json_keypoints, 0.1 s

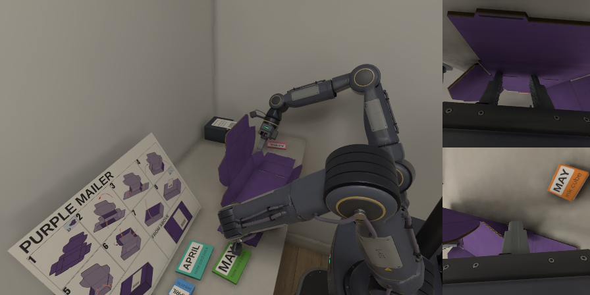R 536 -191 43, 12 58 -80, 11 -81 -57, 0. L 422 98 18, -1 -78 -62, 100 -1 0, 42. Base. Camera 261 641 628, 40 -74 -54, -88 -48 0
{"right": {"points": [520.9, -261.2, 139.7, 534.8, -183.3, 48.9, 536.9, -199.5, 37.5]}, "left": {"points": [423.5, 192.0, 92.5, 453.4, 97.8, 17.8, 391.4, 98.5, 17.7]}, "base": [0.0, 0.0, 0.000]}

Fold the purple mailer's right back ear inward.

{"right": {"points": [488.1, -247.1, 155.0, 511.7, -174.7, 61.8, 514.7, -191.6, 51.6]}, "left": {"points": [422.8, 190.5, 85.3, 452.7, 98.0, 8.4, 390.6, 98.8, 8.4]}}
